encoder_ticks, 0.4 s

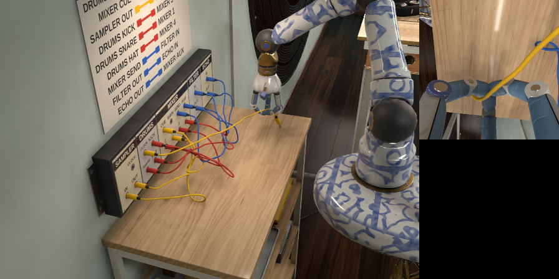R joints -107 -39 -120 110 -40 56 27, 440 -199 104, 0 0 -100, 93 -36 0, 0, tips 0 -7 134, 5 3 136, -6 3 135. Torso joints 582. Base. Camera 90 1079 896, 33 -76 -56, -93 -37 -5
829,1610,679,3297,1589,2685,2354,0,0,-7,134,5,3,136,-6,3,135,582,0,0,2048

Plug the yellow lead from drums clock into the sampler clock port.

804,1577,647,3309,1546,2644,2375,0,0,1,129,-5,-3,127,4,-2,128,582,0,0,2048
